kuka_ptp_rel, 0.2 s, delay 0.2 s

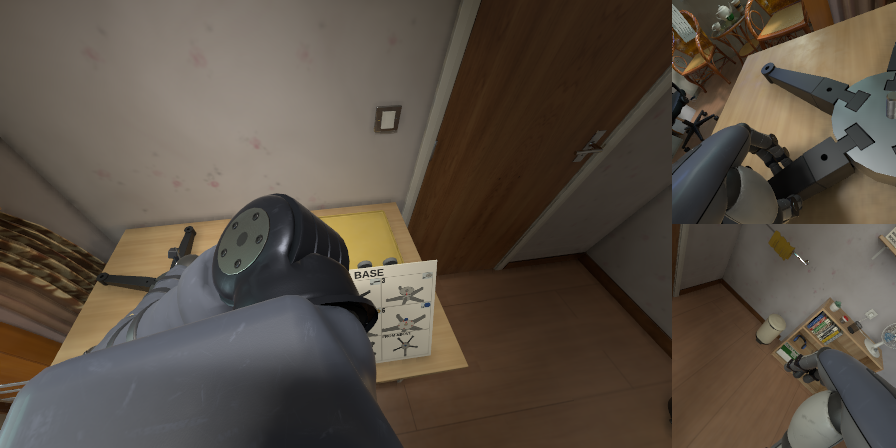R joints -3 124 18 121 101 -55 45, 462 -312 549, 0 0 -100, 100 0 0, 96, tips 15 -12 123, 21 106 124, 4 106 125, -13 107 122, -28 104 102. L joints -57 0 62 84 27 -82 136, -260 503 39, 3 10 -99, 91 42 7, 26, tips 15 -27 124, 24 -68 125, 6 -68 124, -11 -43 56, -22 -42 51. Torso joints 877. Base. Head 72 48. Camera 75 75 786, 21 63 -74, 95 -32 0

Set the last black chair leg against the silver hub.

L: PTP_REL {A1 -0.11, A2 -0.09, A3 0.05, A4 0.20, A5 0.04, A6 -0.09, A7 -0.01}
L: GRIP(34.2)
L: SET_thumb({thumb_x -0.2, thumb_y 3.2, thumb_z 0.3})
L: SET_index({index_x 0.1, index_y -3.1, index_z 0.2})
L: SET_middle({middle_x 0.1, middle_y -3.1, middle_z 0.3})
